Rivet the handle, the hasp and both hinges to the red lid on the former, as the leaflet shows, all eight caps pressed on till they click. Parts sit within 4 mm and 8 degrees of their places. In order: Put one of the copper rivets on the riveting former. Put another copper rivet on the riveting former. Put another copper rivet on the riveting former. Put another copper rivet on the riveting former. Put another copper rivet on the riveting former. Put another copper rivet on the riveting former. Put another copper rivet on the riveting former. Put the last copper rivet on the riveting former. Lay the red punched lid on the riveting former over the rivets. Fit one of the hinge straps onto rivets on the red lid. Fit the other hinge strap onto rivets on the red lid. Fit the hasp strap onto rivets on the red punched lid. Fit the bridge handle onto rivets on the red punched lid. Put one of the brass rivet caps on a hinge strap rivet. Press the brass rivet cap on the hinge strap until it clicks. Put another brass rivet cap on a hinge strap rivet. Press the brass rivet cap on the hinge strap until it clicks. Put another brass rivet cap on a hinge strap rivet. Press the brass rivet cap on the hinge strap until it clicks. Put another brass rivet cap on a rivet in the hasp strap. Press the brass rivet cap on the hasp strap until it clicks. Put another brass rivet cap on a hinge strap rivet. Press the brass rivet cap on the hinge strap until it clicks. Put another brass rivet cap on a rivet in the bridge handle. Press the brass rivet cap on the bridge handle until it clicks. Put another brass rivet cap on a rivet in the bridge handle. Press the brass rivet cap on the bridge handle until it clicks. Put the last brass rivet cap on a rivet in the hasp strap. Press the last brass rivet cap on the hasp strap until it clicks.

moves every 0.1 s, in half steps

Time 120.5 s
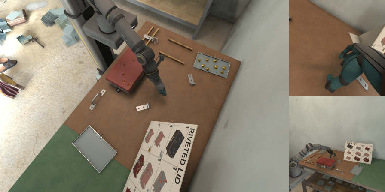C569 R515666322510599507544503410032t513508593i513569592m505537562e448592396

R434502416493524512500t500504497i501496499
R433502418493524512500t500505499i500495500
R433502418492524514500t500504499i500496500e504534478
R436504421491522512500t500505499i500496500
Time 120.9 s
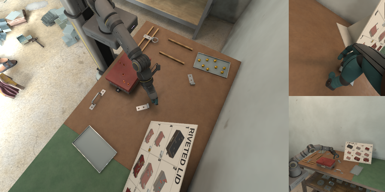C569 R505667309504600503532502405024t513513591i513563591m505537562e449596393

R447514432494518510500t501504500
R460522448494514509500t500502500i500498500
R476522469t500506499i501492498m500500498
R487514484t500499500i500500501m501500500
